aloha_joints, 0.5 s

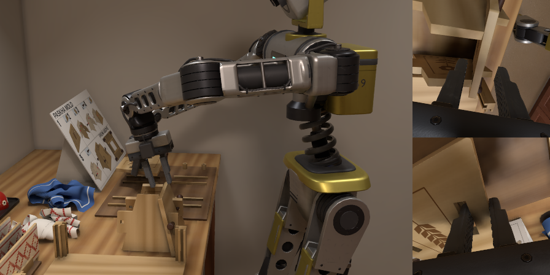R joints 35 54 -54 94 44 -75 64, 464 -355 820, 23 -18 -96, 49 87 -4, 20. L joints 89 8 -109 75 106 -81 140, 418 13 918, -26 7 -96, -93 24 27, 34. Torso joints 469. Base. Camera 524 1278 1388, -17 -95 -27, -98 17 0
[1.547, 0.134, -1.894, 1.314, 1.847, -1.421, 2.444, 0.31, 0.616, 0.944, -0.938, 1.636, 0.769, -1.317, 1.119, 0.18, 0.469, 0.000, 0.000, 0.000]

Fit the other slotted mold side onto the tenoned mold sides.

[1.553, 0.132, -1.889, 1.322, 1.843, -1.426, 2.424, 0.31, 0.600, 0.968, -0.928, 1.687, 0.763, -1.293, 1.127, 0.00, 0.469, 0.000, 0.000, 0.000]
